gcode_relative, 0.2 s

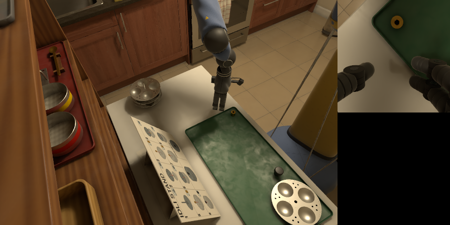R 465 -386 93, 0 -1 -100, 85 52 0, 52, tips 0 -40 176, 15 34 178, -15 35 178. Camera 1028 28 912, -33 -52 -79, -76 64 -11

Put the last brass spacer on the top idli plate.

G91 G1 X-20.3 Y33.2 Z-7.8 A-0.2 B-0.1 C0.7 S42.1
M100 (thumb) 0.0 -1.4 0.7
M100 (index) 0.0 4.0 0.7
M100 (middle) 0.0 4.0 0.7
